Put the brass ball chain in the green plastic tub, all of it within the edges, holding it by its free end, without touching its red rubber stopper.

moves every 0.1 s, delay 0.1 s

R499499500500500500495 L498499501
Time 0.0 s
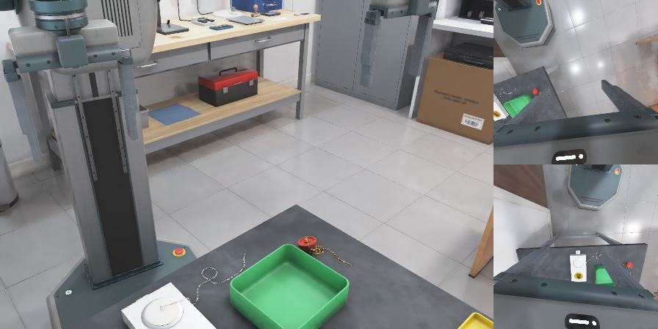C530 R439573393500600500587500550128e361477376 L573569459500600500587500550128e562482542

R504500501
R511501501499499499486
R528504501497497498500
R546507502495495496486 L499499500
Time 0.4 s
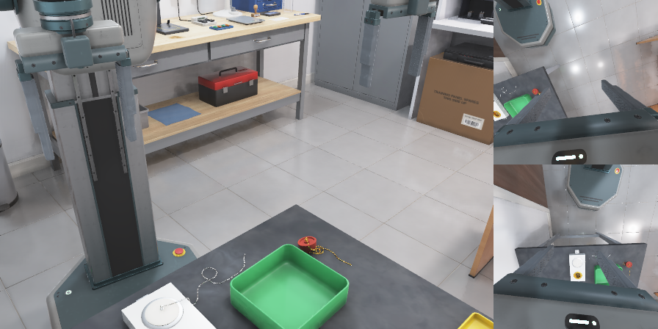C530 R442573393500600500586500550109e363477376 L573569459500600500587500550128e562482542

R560510503493494496500e559504506
R567512503493494495486e563506509
R568513503493494495500e563509511
R567515503494494495486e560514512
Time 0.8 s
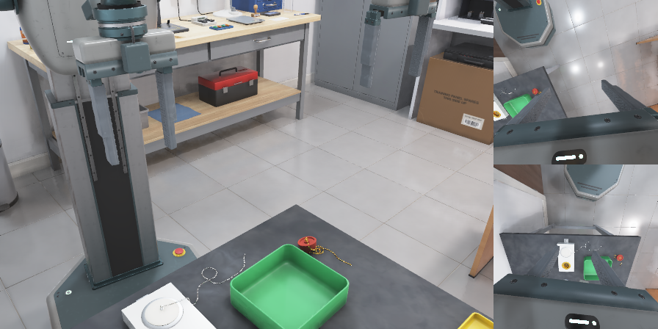C530 R463577394505600493583500556081e380478378 L573569459500600500587500550128e562482542

R566516503494493495500
R566518503494493494486
R567519503494494494500
R566521503494494494486
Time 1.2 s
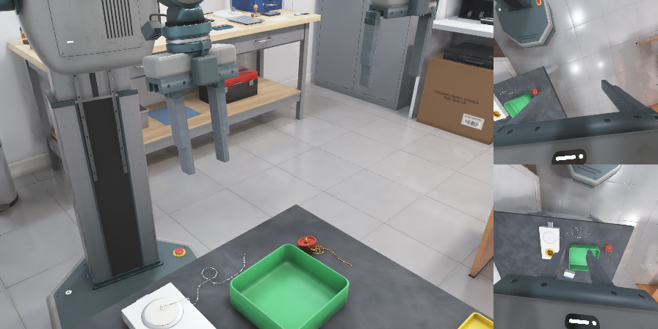C530 R486583395510599487578500562053e401484382 L573569459500600500587500550128e562482542

R566522503494494495500e552528521
R564524503495493495486e551530523
R563527503495493495500
R562529503495493495500
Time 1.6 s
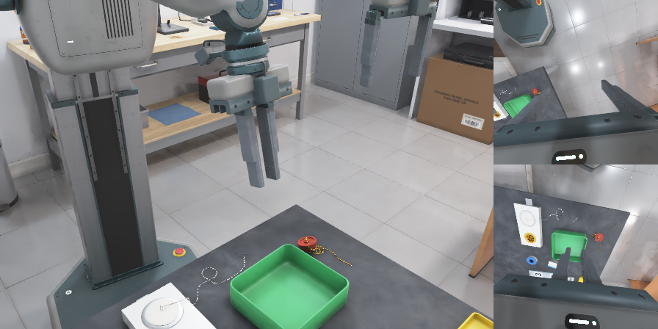C530 R510592396516597482573500568025e419493389 L573569459500600500587500550128e562482542

R560533503496494495500
R558535503496494495500
R554540502496494495500
R550545503497493495500
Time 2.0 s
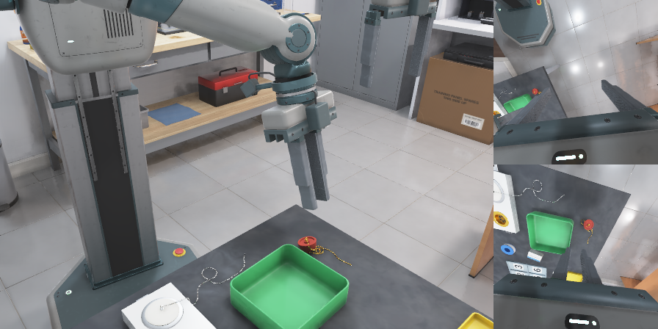C530 R531604397522595480568500573025e435507398 L573569459500600500587500550128e562482542

R541548502497493496500
R531548502497494497500e522558531
R518541500498496498500e514550524
R508530500499497498500
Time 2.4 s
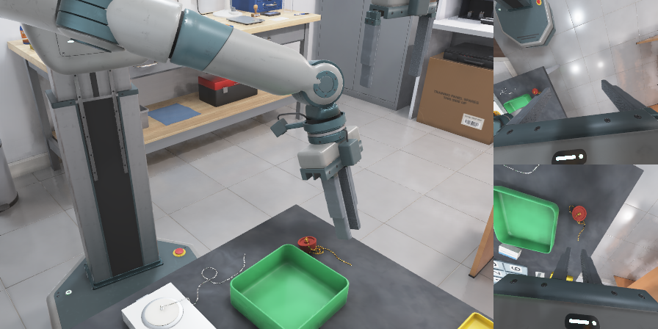C530 R546620398526594479562500578025e446526410 L573569459500600500587500550128e562482542

R502518499
R499508500499499499500
hold
hold
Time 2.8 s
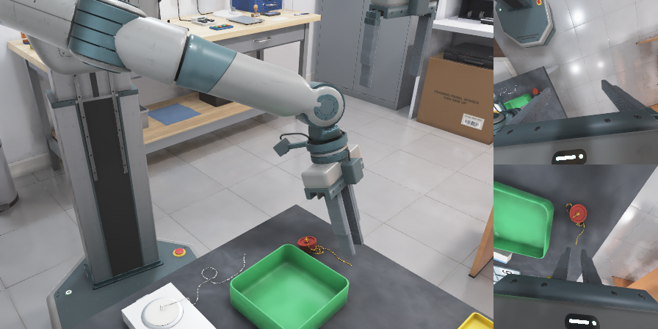C530 R547627398528594479560500580025e447535413 L573569459500600500587500550128e562482542

hold
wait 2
R497497501
hold
hold
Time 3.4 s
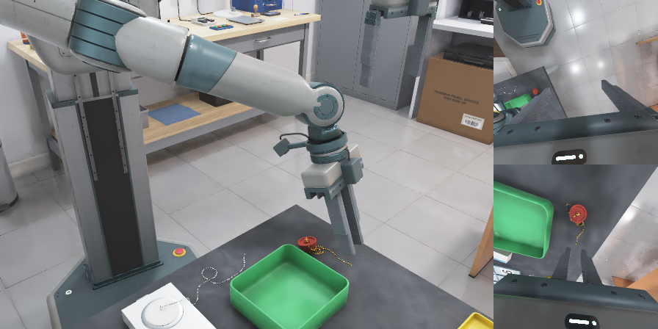C530 R547627398528594479560500580025e447535413 L573569459500600500587500550128e562482542

R497498500
hold
hold
R499508500
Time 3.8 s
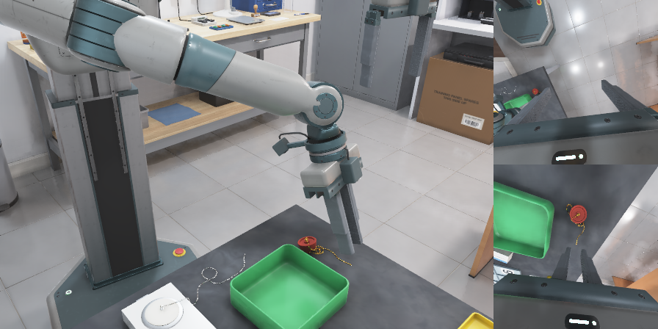C530 R547627398528594479560500580025e447534412 L573569459500600500587500550128e562482542

R499516500
R499522500
R498519501
R498514501
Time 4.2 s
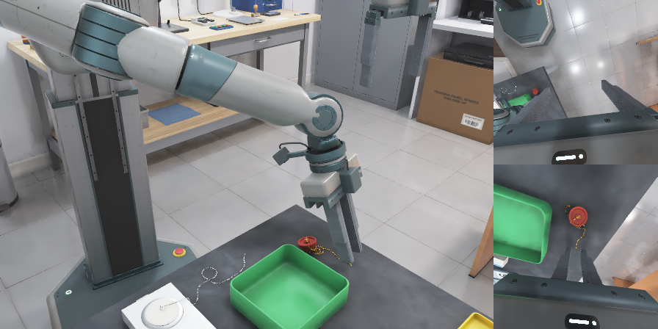C530 R547632397528594479560500580025e448538414 L573569459500600500587500550128e562482542

R498509501
R498505500
hold
R498501500
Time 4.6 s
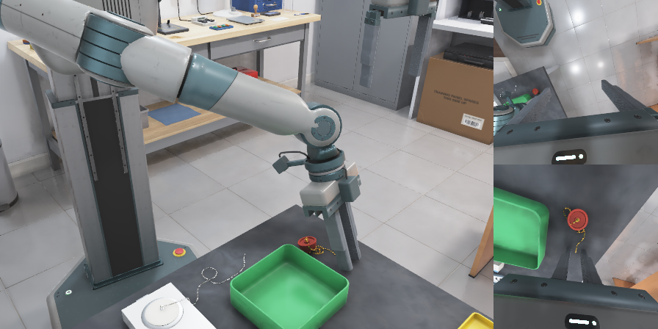C530 R547636398528594479560500580025e448541416 L573569459500600500587500550128e562482542

hold
R498501500500500500475
hold
hold
hold
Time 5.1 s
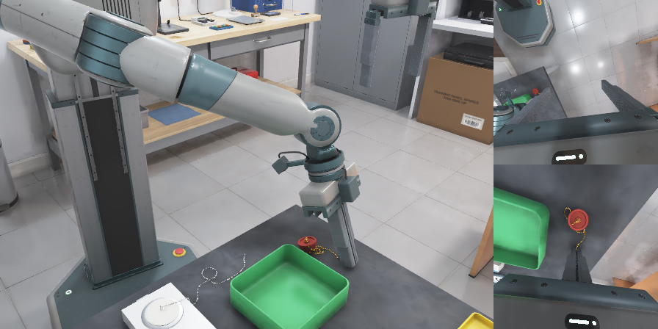C530 R547636398528594479560500580000e448542415 L573569459500600500587500550128e562482542

hold
hold
R498494501
R497485502
R492467504
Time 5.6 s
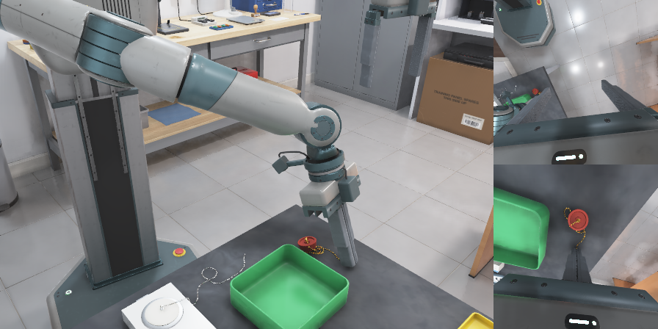C530 R547635398528594479560500580000e448542416 L573569459500600500587500550128e562482542

R486451508
R480442511
R477440513
R477441514
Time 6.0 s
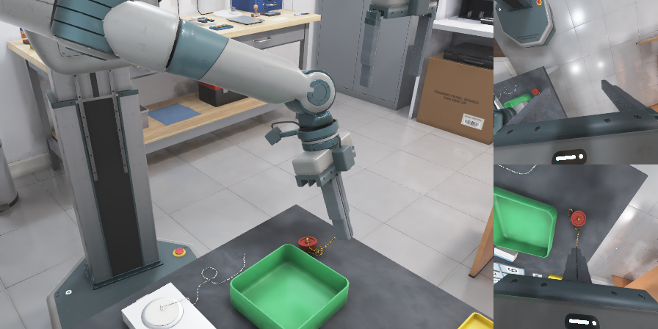C530 R543620400528593478560500580000e444528408 L573569459500600500587500550128e562482542

R478441514
R479440513
R481439512
R483438510
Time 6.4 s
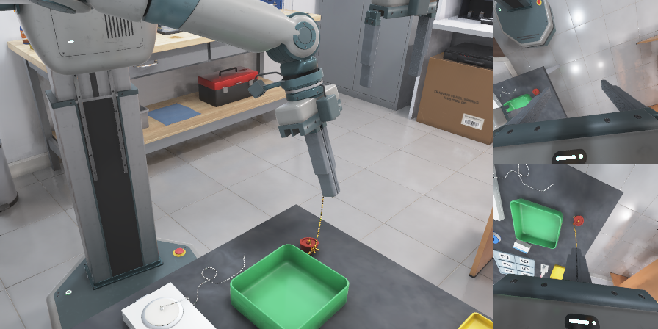C530 R536599405529593478560500580000e438511401 L573569459500600500587500550128e562482542

R486438508
R489437506
R492437505
R495436503e492466507
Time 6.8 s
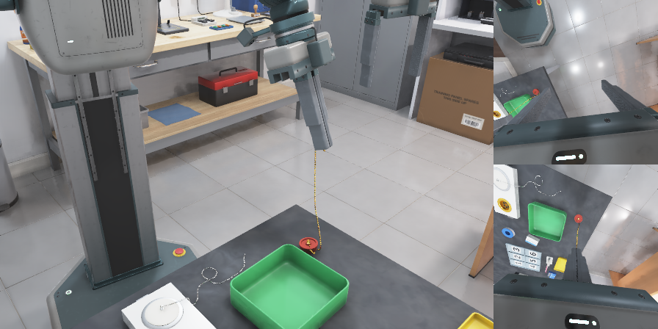C530 R531578407528593479560500580000e432496399 L573569459500600500587500550128e562482542

R497436502
R498436501
R498438501500500500500
R498445501
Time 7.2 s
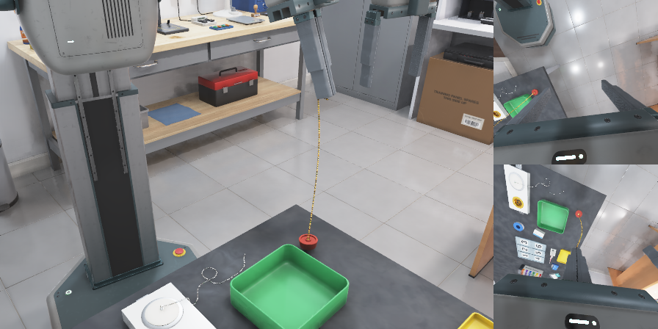C530 R531556408528594479560500580000e429484401 L573569459500600500587500550128e562482542

R498455501
R498468500
R498479500
hold
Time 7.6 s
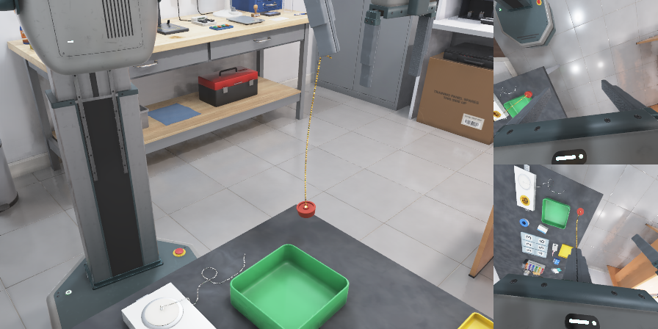C530 R531541408528594479560500580000e428477404 L573569459500600500587500550128e562482542

R498495501
R498498501
hold
hold
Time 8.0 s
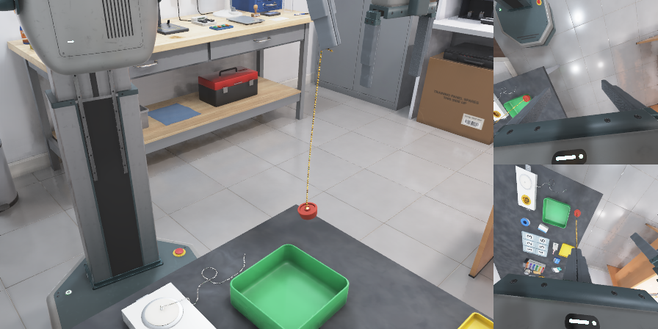C530 R531539407528594479560500580000e428476405 L573569459500600500587500550128e562482542

hold
hold
hold
hold
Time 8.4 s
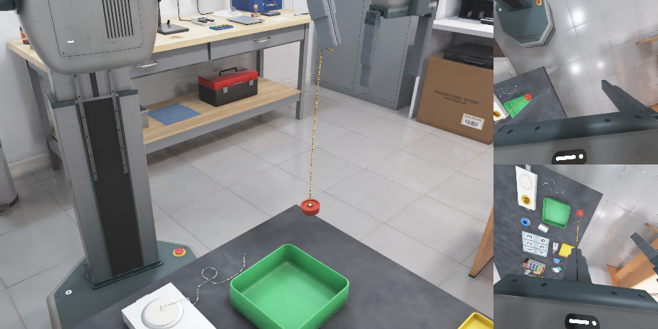C530 R531539407528594479560500580000e428476405 L573569459500600500587500550128e562482542

hold
hold
hold
hold
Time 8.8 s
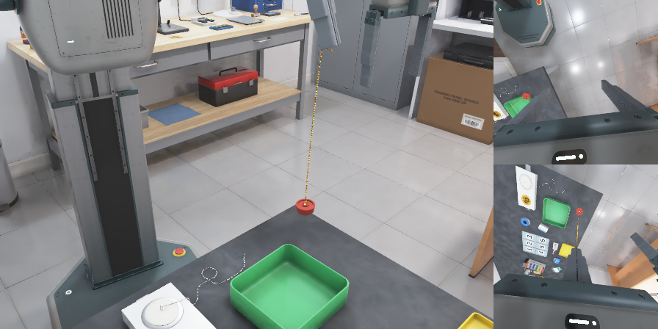C530 R531539407528594479560500580000e428476405 L573569459500600500587500550128e562482542

hold
hold
hold
hold
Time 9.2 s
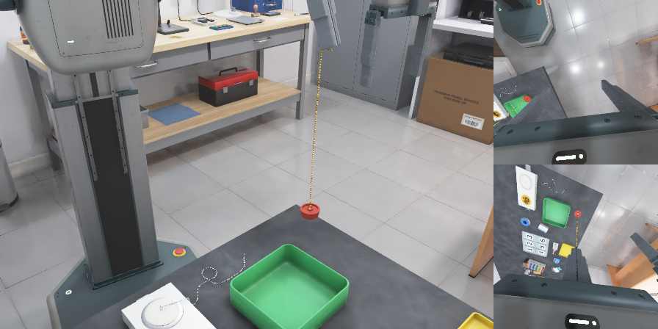C530 R531539407528594479560500580000e428476405 L573569459500600500587500550128e562482542

hold
hold
hold
hold
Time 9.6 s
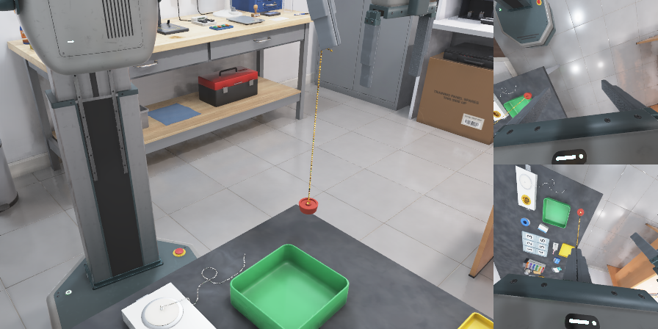C530 R531539407528594479560500580000e428476405 L573569459500600500587500550128e562482542

hold
hold
hold
hold
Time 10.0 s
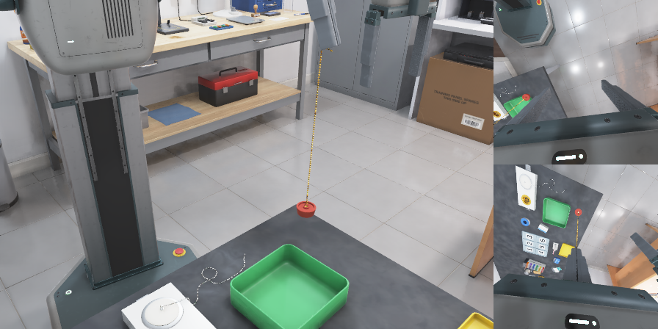C530 R531539407528594479560500580000e428476405 L573569459500600500587500550128e562482542

hold
hold
R497499498
R495499494501500500500
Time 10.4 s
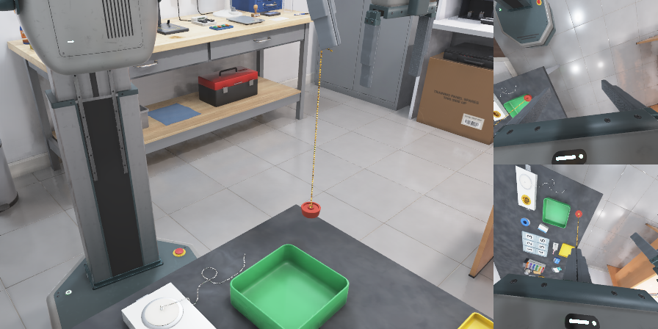C530 R531539407528594479560500580000e428476405 L573569459500600500587500550128e562482542

R492499487502500501500
R489499481503500502500
R487499476503500503500
R486499474503500503500
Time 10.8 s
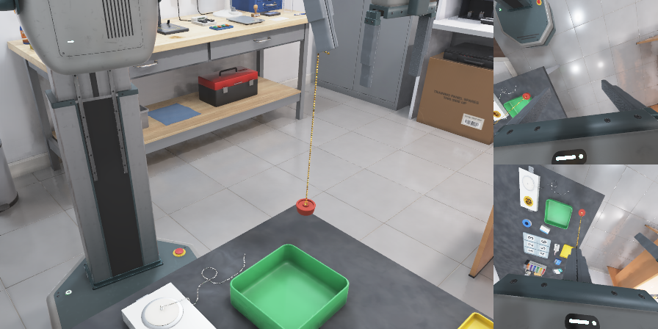C530 R528540403527594481560499580000e426477402 L573569459500600500587500550128e562482542

R486499474503500503500
R486500474503500503500
R486500475503500503500
R486500475503500503500
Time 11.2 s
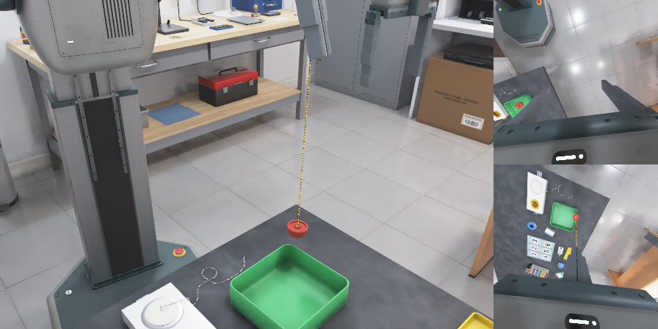C530 R524540393523596485560498580000e423479399 L573569459500600500587500550128e562482542

R486499475503500503500
R487500477503500503500
R490506483
R493513489
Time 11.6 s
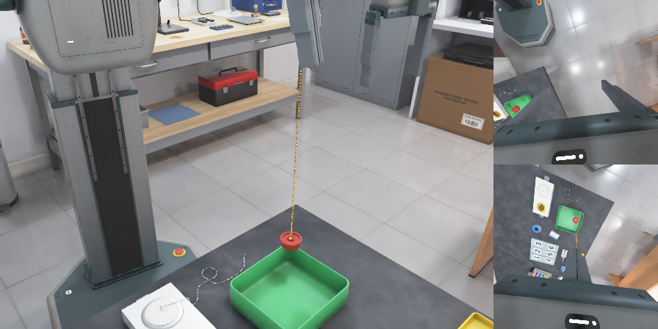C530 R520540385520597489560497580000e422482396 L573569459500600500587500550128e562482542

R495522494500500501500e502511496
R497529498
R498533500500500501500
R498534500501500501500
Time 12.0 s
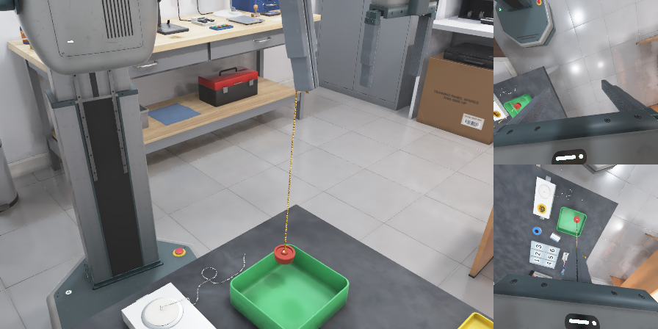C530 R519548383518598489560497580000e421485394 L573569459500600500587500550128e562482542

R498533500501500501500
R498534500
R498539499500500501500
R497545496
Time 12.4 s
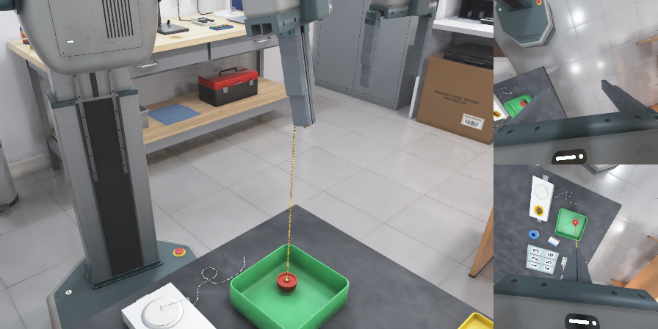C530 R519561382517598490560498580000e422491392 L573569459500600500587500550128e562482542

R497552491501500502500
R496556487
R496559484501500502500
R496560484
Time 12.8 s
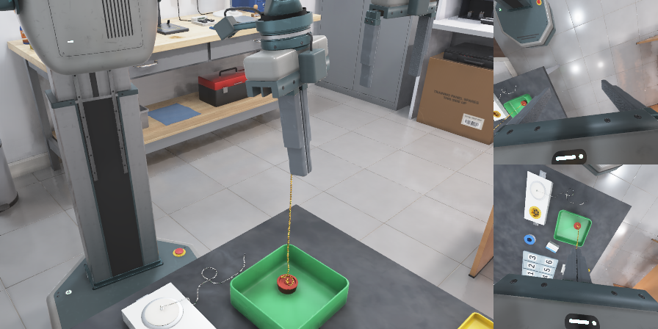C530 R519579379515598491560498580000e423502389 L573569459500600500587500550128e562482542

R496560484501500501500
R495560484500500502500e510541504
R495560484500500502500e512540507
R496560484500500502500
